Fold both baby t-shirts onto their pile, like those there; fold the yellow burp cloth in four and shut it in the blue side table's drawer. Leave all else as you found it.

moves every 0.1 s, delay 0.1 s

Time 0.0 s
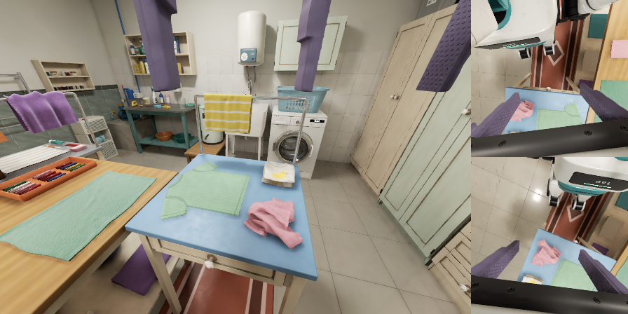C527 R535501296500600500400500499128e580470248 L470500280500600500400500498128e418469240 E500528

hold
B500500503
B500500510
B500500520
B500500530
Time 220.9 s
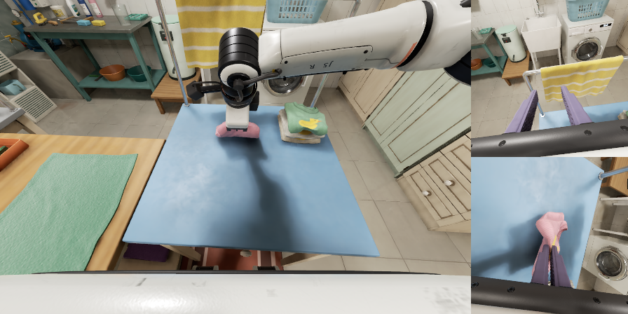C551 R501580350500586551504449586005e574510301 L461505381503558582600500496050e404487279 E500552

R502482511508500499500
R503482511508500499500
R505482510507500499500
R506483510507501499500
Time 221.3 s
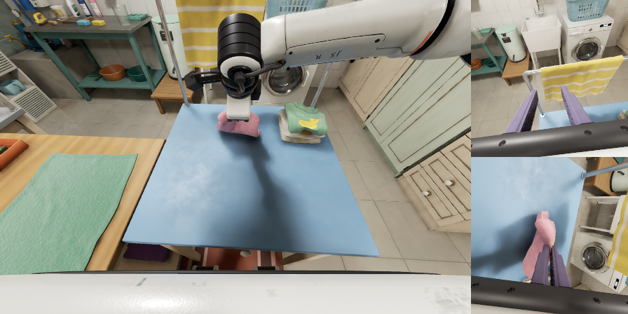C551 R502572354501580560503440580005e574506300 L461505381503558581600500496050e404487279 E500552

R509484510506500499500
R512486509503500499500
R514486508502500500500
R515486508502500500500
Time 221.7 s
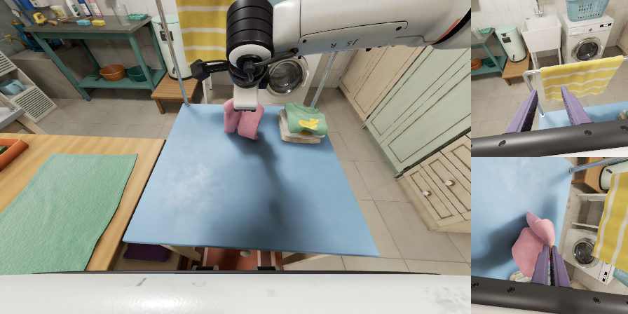C551 R507565359502576566502434575005e577504298 L461505381503558581600500496050e404487279 E500552

R516487508503500500500
R517487508503500500500
R517487508502500500500
R517487507502500500500
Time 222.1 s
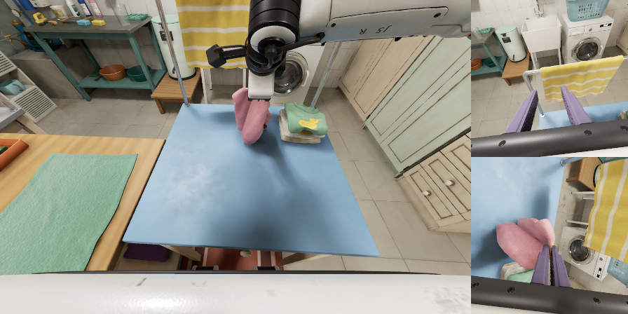C551 R514559362502573568502432573005e583502296 L461505381503558581600500496050e404487279 E500552

R517487507502500500500
R516488508502500500500
R516489508503501500500
R516490508e511497493
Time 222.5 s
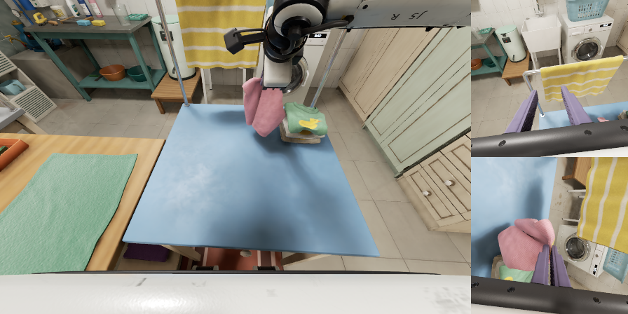C551 R521553366502571571502429571005e590502293 L461505381503558581600500496050e404487279 E500552

R516493507501500499500e510497493
R516495507e511500494
R517498508e511502495
R518499509
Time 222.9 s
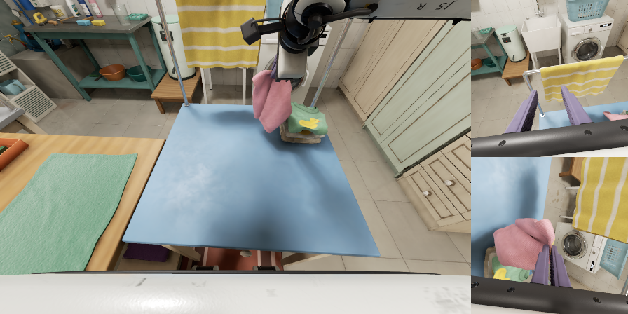C551 R528550369503570572502428570005e594501290 L461505381503558581600500496050e404487279 E500552

R518499509
R520499510
R521500510
R522500511
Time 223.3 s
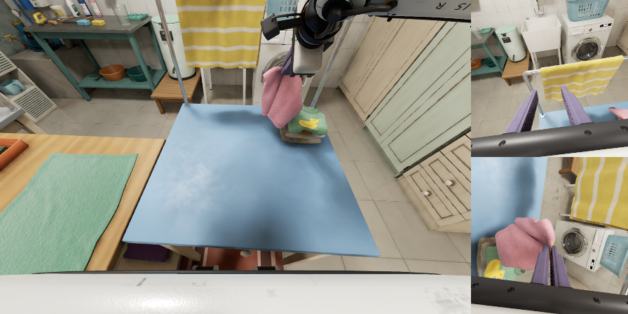C551 R537550373503570572502428570005e600503288 L461505381503558581600500496050e404487279 E500552

R523500511
R523500511
R523499511
R522499511
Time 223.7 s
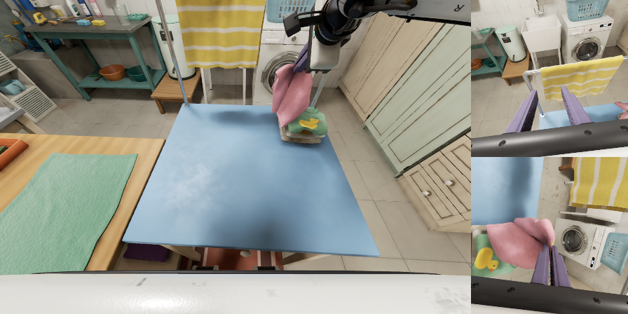C551 R547550378503570572502428570005e605505285 L461505381503558581600500496050e404487279 E500552

R521499511
R520500510
R518500509
R518500509
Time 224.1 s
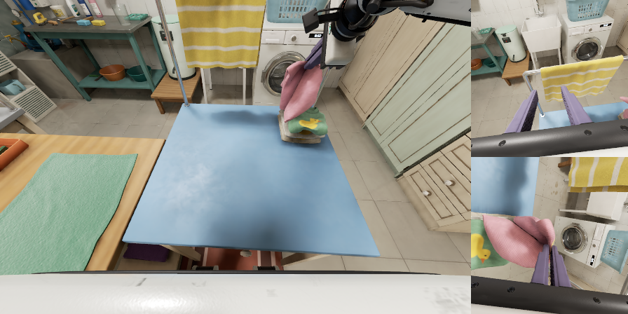C551 R556550383503570572502428570005e609507283 L461505381503558581600500496050e404487279 E500552

R516499508e505500495
R514499507
R508499504
hold
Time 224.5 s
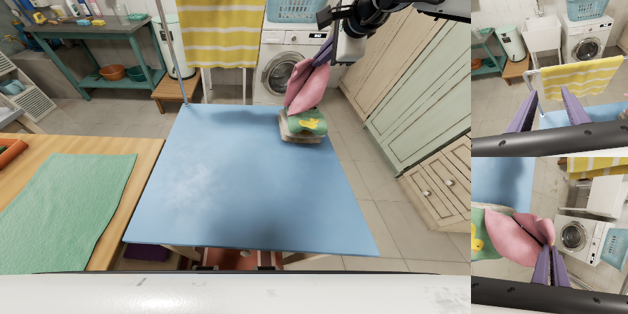C551 R563549386503570572502428570005e610508282 L461505381503558581600500496050e404487279 E500552

hold
hold
hold
hold
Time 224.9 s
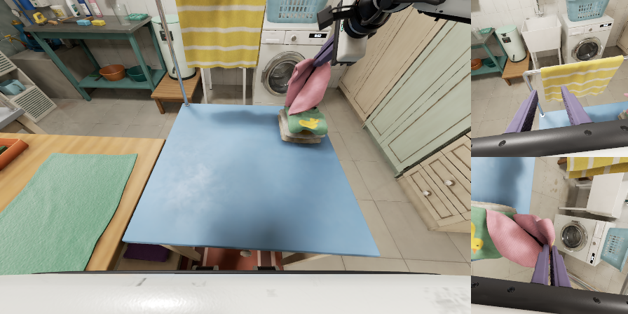C551 R563549387503570572502428570005e611508282 L461505381503558581600500496050e404487279 E500552

hold
hold
hold
hold
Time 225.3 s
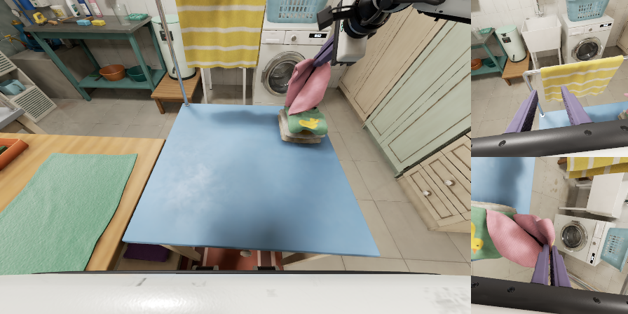C551 R563550387503570572502428570005e611508282 L461505381503558581600500496050e404487279 E500552

hold
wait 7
R500496500
R500492500
R499488499
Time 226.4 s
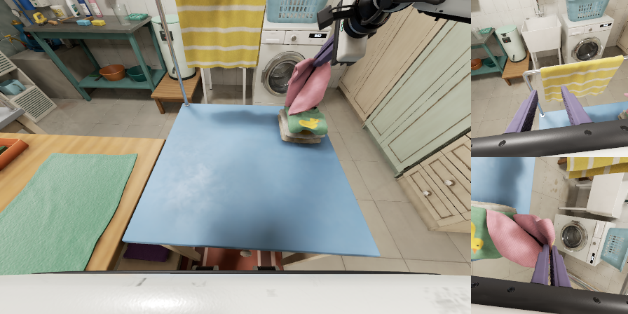C551 R563549386503570572502428570005e611508282 L461505381503558581600500496050e404487279 E500552

R498487499
R498486500
R498485500
R498485500
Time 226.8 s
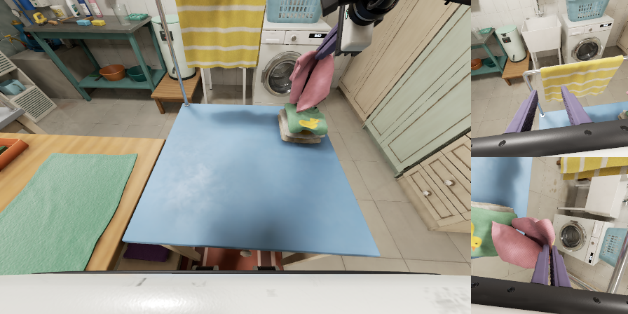C551 R563543386503570572502428570005e610506282 L461505381503558581600500496050e404487279 E500552

R499487499
R499489499
R499490500
hold
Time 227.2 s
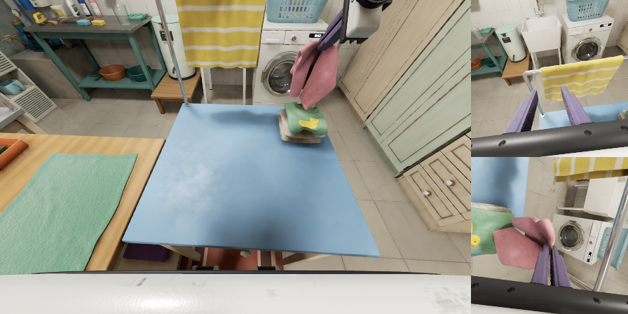C551 R562538386503570572502428570005e608504282 L461505381503558581600500496050e404487279 E500552

hold
R500500500
hold
hold
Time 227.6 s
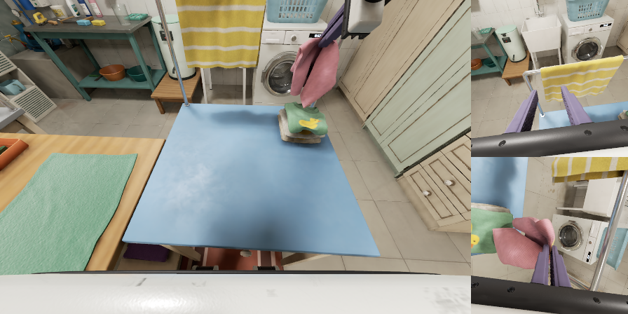C551 R562536386503570572502428570005e608503282 L461505381503558581600500496050e404487279 E500552

hold
hold
hold
hold
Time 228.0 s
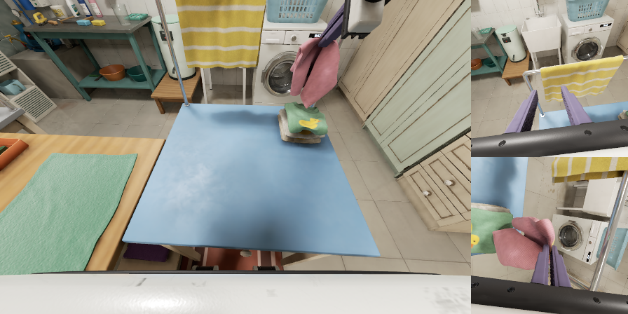C551 R562536386503570572502428570005e608503282 L461505381503558581600500496050e404487279 E500552

hold
hold
hold
hold
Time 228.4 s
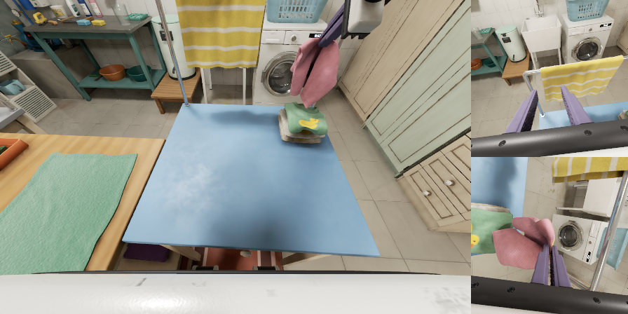C551 R562536386503570572502428570005e608503282 L461505381503558581600500496050e404487279 E500552

hold
hold
hold
hold
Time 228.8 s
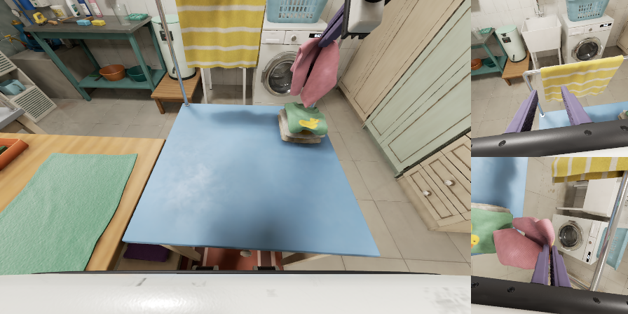C551 R562536386503570572502428570005e608503282 L461505381503558581600500496050e404487279 E500552

hold
hold
hold
hold
hold
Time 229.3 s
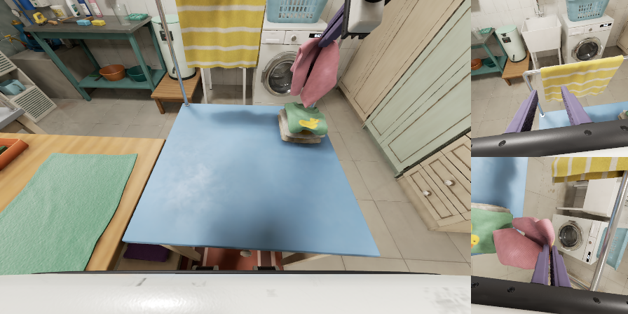C551 R562536386503570572502428570005e608503282 L461505381503558581600500496050e404487279 E500552

hold
R492500493497500500500 L498507493498503501500
R484499486493500501500 L496513487496506503497
R480498484492500501500 L493515485495508503500
R482499484492500500500 L494515484494508503500
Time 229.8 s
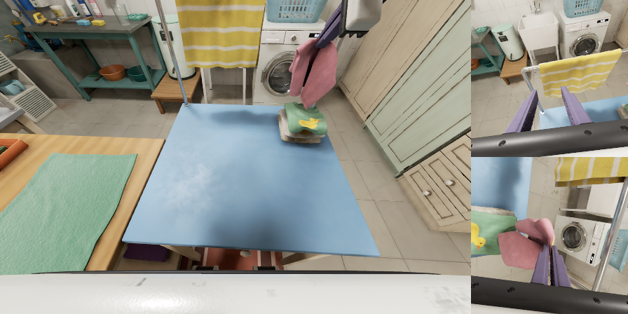C551 R558536383502573568503432573005e606502283 L460508379506560580600502491050e401488278 E500552

R482499484491500500500 L495515484494508503500
R482499484491500500500 L495515485494508504500
R481499484492500500500 L494515485494508504500
R481499484492500501500 L494515485494508503497
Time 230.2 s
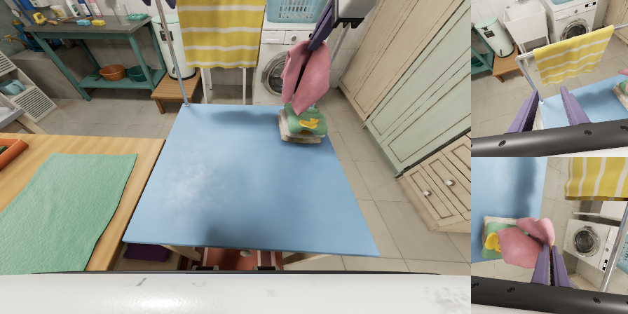C551 R550536376502582558503442581005e600499285 L457515372512567573597506478047e395491275 E500552

R482499483492500501500e486490503 L494515485494508503500
R482499483492500500500 L494515485494508504500
R482500483491500500500 L495515484494508504500
R482501482491500500500 L494515485494507503500
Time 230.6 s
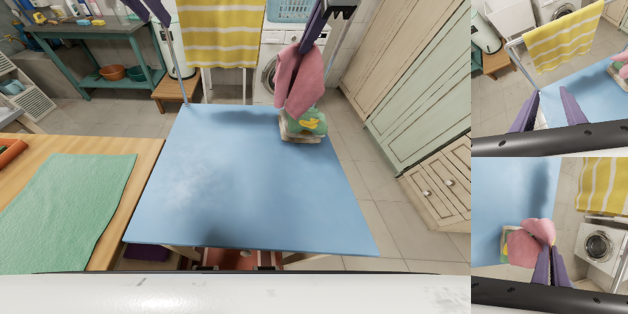C551 R542535368502588548503452588005e594495287 L455521365517574565593509465044e390494273 E500552

R482502481491500501500 L494515485495507503500
R482503480491500501500 L494515485495508504497
R483504479491500501500 L495514485494508504500
R483505478490499501500 L495515485494508503500
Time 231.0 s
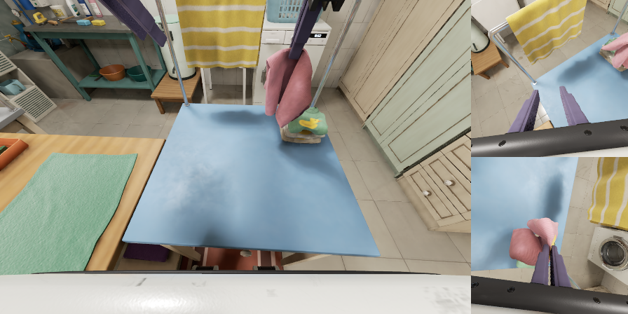C551 R534536360501594535503465594005e588493289 L452528358520580557588511454044e386498271 E500552

R483505477490500502500 L495515485494508503500
R482505477490500502500 L496515485494508503500
R482505477490500501500 L497516485495508502500e494504495
R482505477490500501500 L498516485497509501500
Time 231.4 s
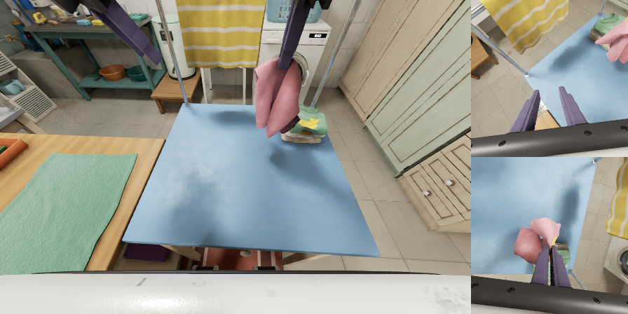C551 R526538350499598520503480598005e583493291 L450535351522586546581510442041e384501270 E500552

R482504477491500501500 L498516485497510500500
R483504477491500501500 L499517485496509499497
R483505477490499502500 L500517486497509499497
R482505477490499502500 L500516486497510500500
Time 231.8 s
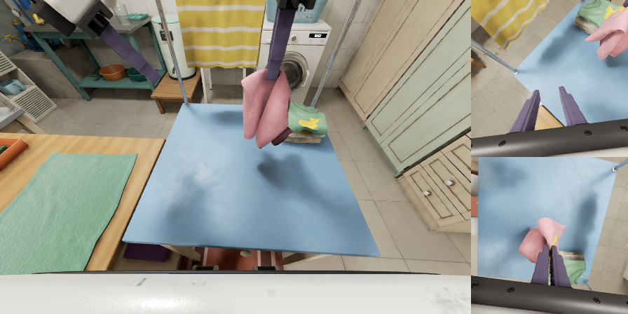C551 R518540339498600506504494600005e578494293 L450542344528588538572507431041e380504268 E500552

R483505477490500501500 L500516486497510500500
R483505478490500501500 L500517485496510500500
R484505478490500501500 L500517485496509500500
R486506478491500501500 L500516486497509499500
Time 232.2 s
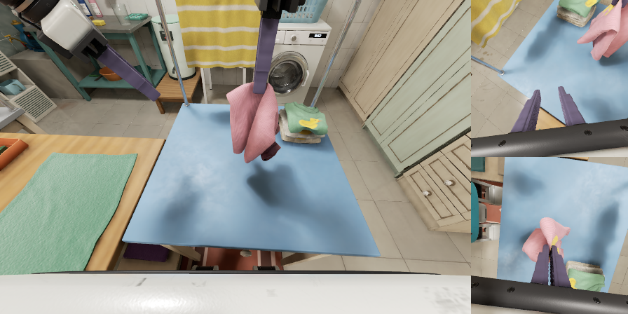C551 R511542329495599491503509600005e574495295 L450549338534589530561503421038e377509266 E500552

R489506479492500502500e497502502 L500517486497510499500
R491506480493500501500 L500517485497510500500
R492506482494500501500 L500517485497509500500
R493506482493500501500 L499516486496509499500
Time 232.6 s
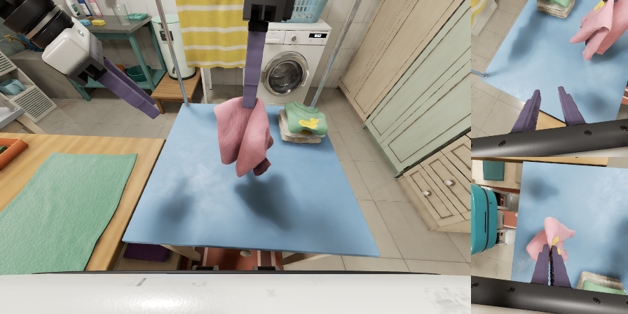C551 R505545320494598479503521598005e572497296 L450557331538590520548499412038e374513264 E500552

R495506482493500501500 L499517486496510499500
R495506482494499501500 L500517486497510500500
R495506483494500501500 L500516485497509500500
R495507483493500501500 L500516485497509500497e498503498
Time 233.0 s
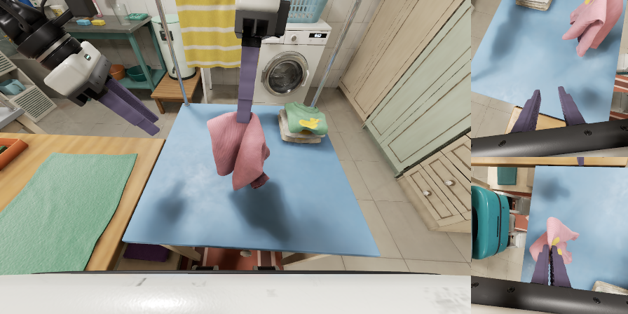C551 R503548311493595469502531595005e572499297 L450564325541591510535494406038e373517263 E500552

R495507483493500501500 L500517486497510500500e499501499
R495506483494500501500 L500515487497509500500e499504500
R497504490 L500509492498505500500
R499501497499500500500
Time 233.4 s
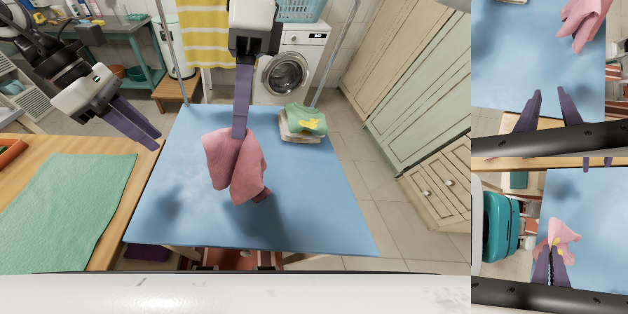C551 R500551304492591460502540592005e573503298 L450572319542591499521490403035e372519263 E500552

L500500500
hold
hold
hold
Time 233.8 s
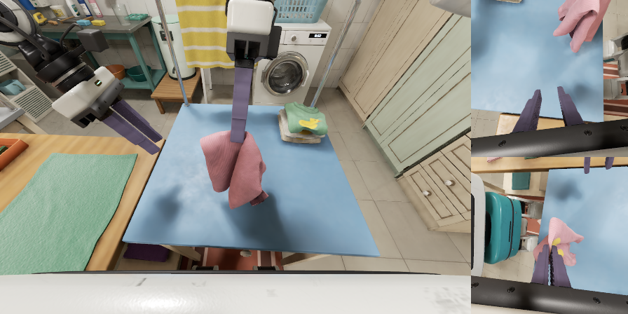C551 R500551303492591460502541591005e573503299 L450573318542591498520489403035e372519263 E500552

hold
hold
L500499500
hold
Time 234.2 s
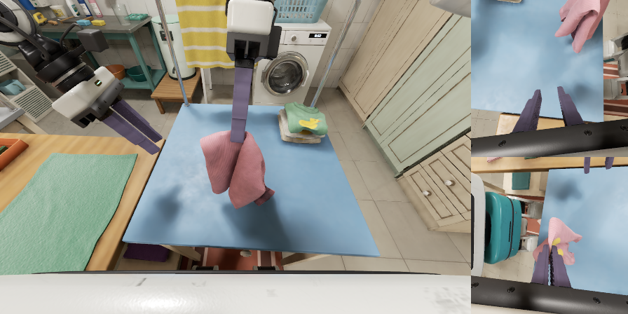C551 R500551303492591460502541591005e573503299 L450573318542591498520489403035e372519263 E500552

hold
hold
hold
hold
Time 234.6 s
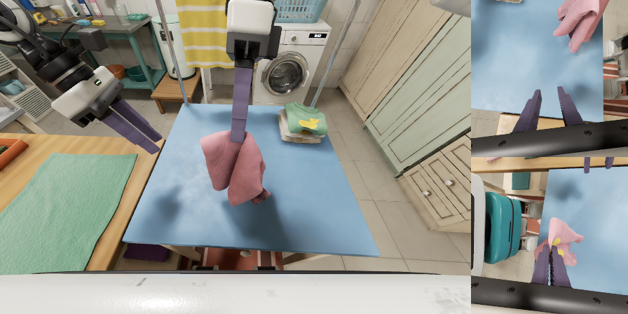C551 R500551303492591460502541591005e573503299 L450572318542591498520489403035e372519263 E500552

hold
hold
hold
hold
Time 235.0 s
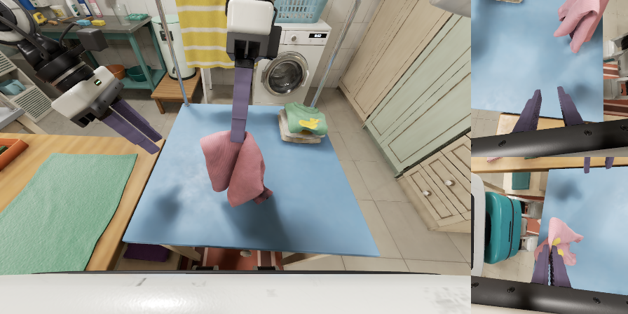C551 R500551303492591460502541591005e573503299 L450572318542591498520489403035e372519263 E500552

hold
hold
hold
hold
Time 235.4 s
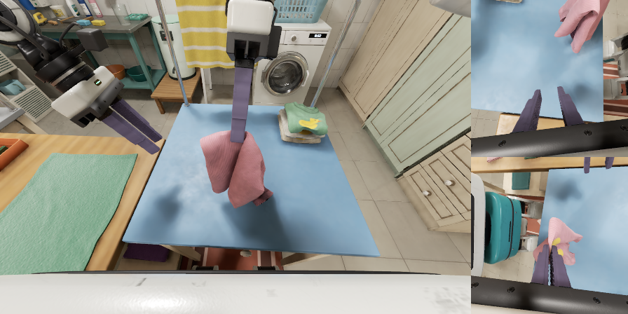C551 R500551303492591460502541591005e573503299 L450572318542591498520489403035e372519263 E500552

hold
hold
hold
hold
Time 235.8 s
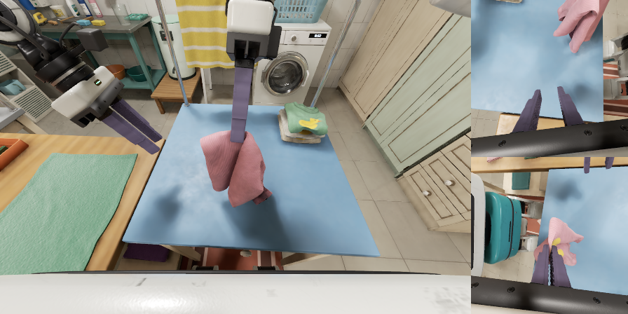C551 R500551303492591460502541591005e573503299 L450572318542591498520489403035e372519263 E500552

hold
hold
hold
hold
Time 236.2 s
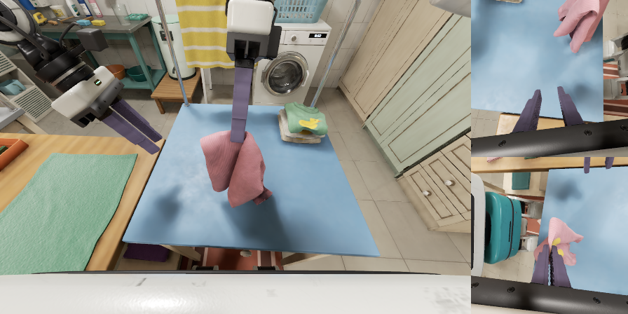C551 R500551303492591460502541591005e573503299 L450572318542591498520489403035e372519263 E500552

hold
hold
hold
hold
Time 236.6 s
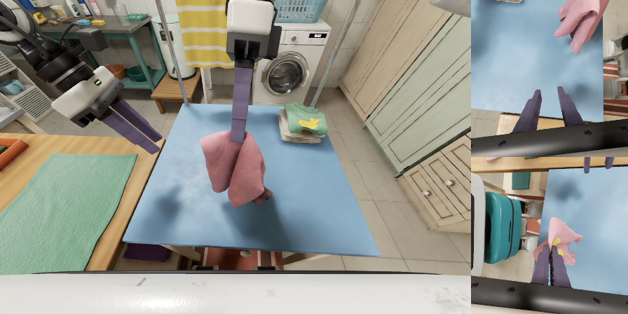C551 R500551303492591460502541591005e573503299 L450572318542591498520489403035e372519263 E500552

hold
hold
hold
hold
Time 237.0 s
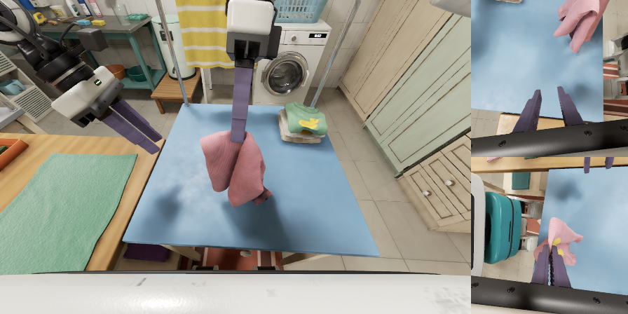C551 R500551303492591460502541591005e573503299 L450572318542591498520489403035e372519263 E500552

R500501499
R500506496499500500500
R500512493
R500515491498500500500
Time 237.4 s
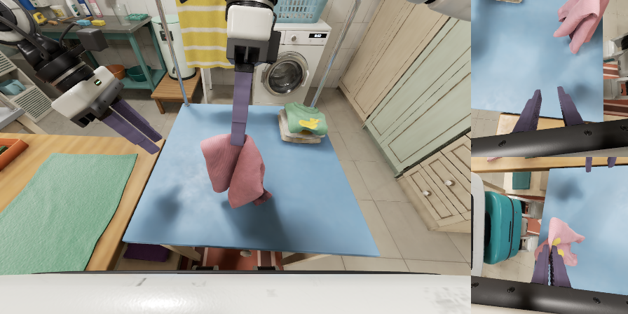C551 R500553302492591459502541591005e573503299 L450572318542591498520489403035e372519263 E500552

R500515490
R499515492498500500500
R500515493
R500517496
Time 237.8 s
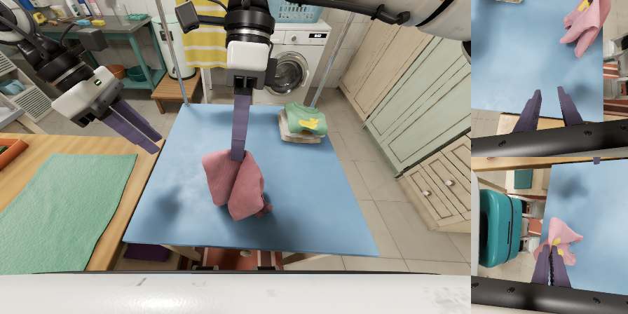C551 R500560298492590457502544590005e575507300 L450572318542591498520489403035e372519263 E500552

R500518499
R500517502
R500515504
R500512508
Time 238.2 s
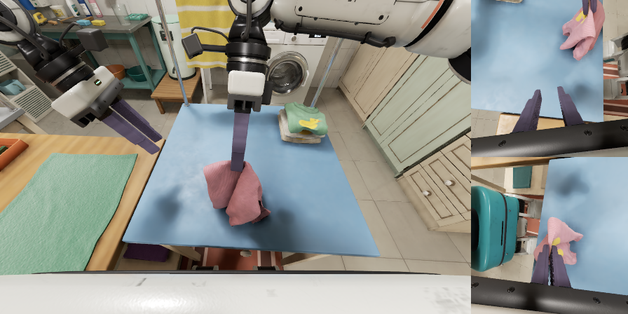C551 R500568298492590456502544590005e576511301 L450572318542591498520489403035e372519263 E500552

R500510511
R501508514501500500500
R501506515
R501505516501500500500
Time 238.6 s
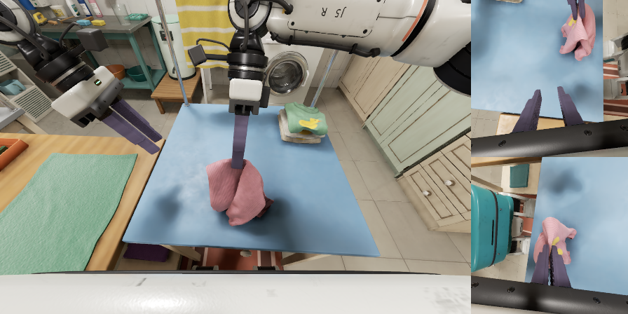C551 R500572303492590457502543590005e575513302 L450572318542591498520489403035e372519263 E500552

R501505516501500500500e495500501
R500505517502500500500
R500505518503500500500
R501506518503500500500
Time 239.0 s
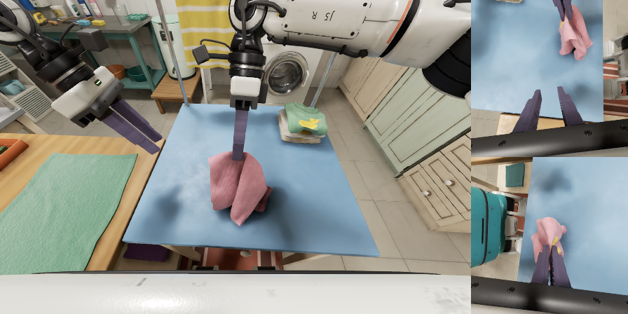C551 R500574311492591459502541591005e572514302 L450572318542591498520489403035e372519263 E500552

R501505518502500500500
R501505518502500500500
R501506518503500500500
R500508517503500500500
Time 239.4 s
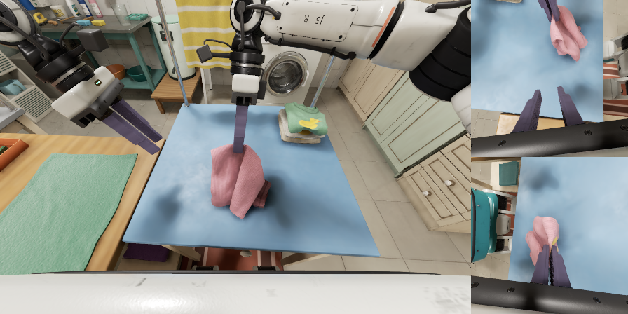C551 R501577319492592462502538592005e569516303 L450572318542591498520489403035e372519263 E500552

R500509516503500500500
R501510516504500500500
R501510516504500500500
R500510515504501500500
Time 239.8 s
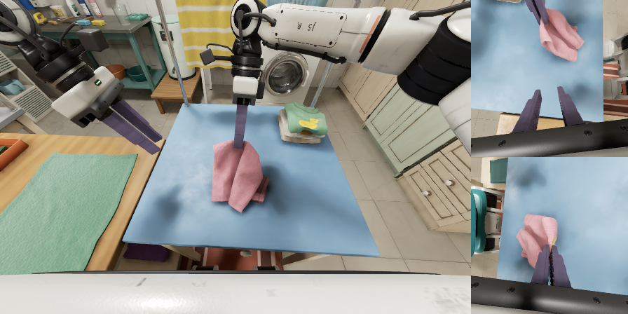C551 R501581326492594466502534594005e567517304 L450572318542591498520489403035e372519263 E500552

R500510515504501499500
R501511515504500499500
R501511515504500500500
R500512514504500500500
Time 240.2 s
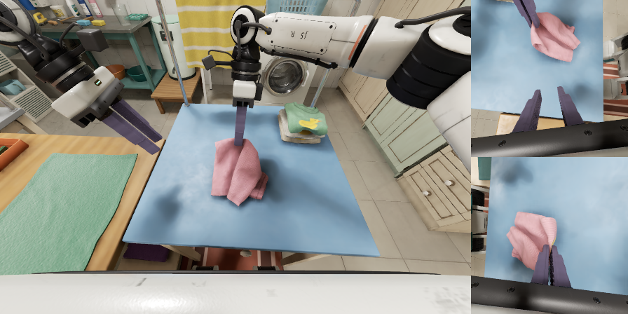C551 R501586333493596472502528596005e565519304 L450572318542591498520489403035e372519263 E500552

R501513513504500500500
R500513512505500500500
R501513513505500500500
R500513512505500500500
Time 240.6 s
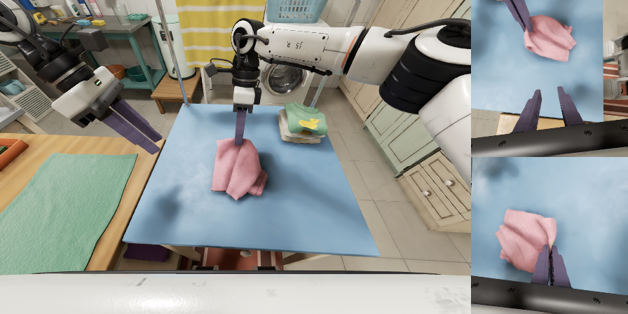C551 R502591338493597478502522598005e564521305 L450572318542591498520489403035e372519263 E500552

R500512511505500500500
R500511509504500500500
R501511507
R501510506502501500500
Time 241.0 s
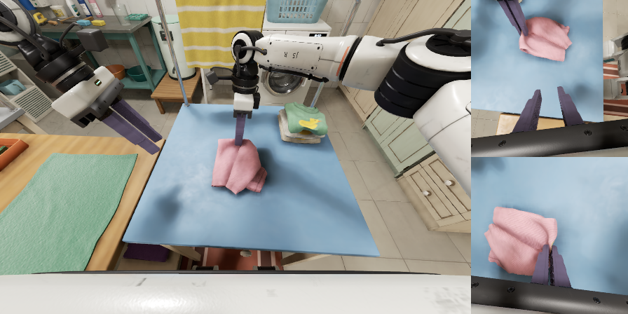C551 R502597343493598484502516599005e563523305 L450572318542591498520489403035e372519263 E500552

R500508506503501500500
R500504504502500500500
hold
hold
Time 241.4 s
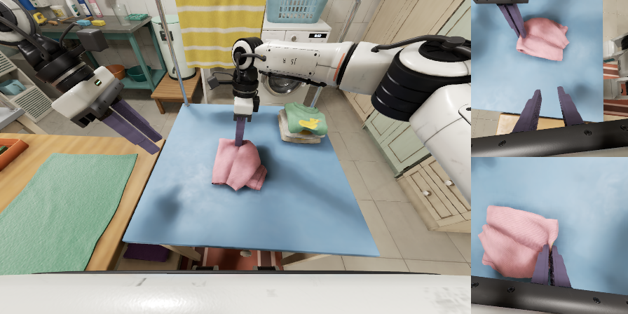C551 R502600345493599486503514599005e563525305 L450572318542591498520489403035e372519263 E500552

hold
hold
R500500500
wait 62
R500500501500500500504
R500500502500500500509
R500501502
R500500502500500500506
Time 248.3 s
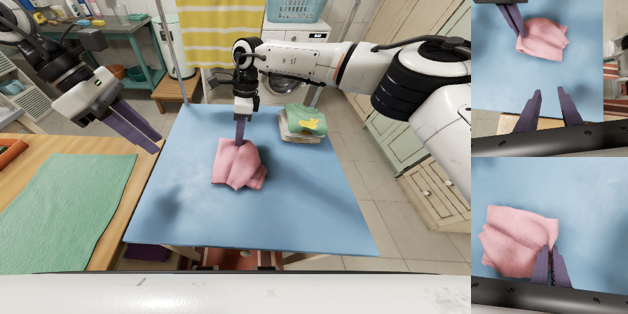C551 R502599345493599486503514599014e563525305 L450572318542591498520489403035e372519263 E500552

R500500503
R500500503500500500507
R500500503
R500499503
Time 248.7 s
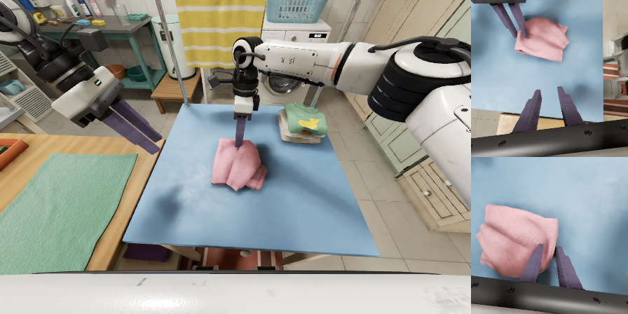C551 R502600347493599486503514599027e562525305 L450572318542591498520489403035e372519263 E500552

R500497503
R500494503
R500489501501500501500
R501486500502500501500
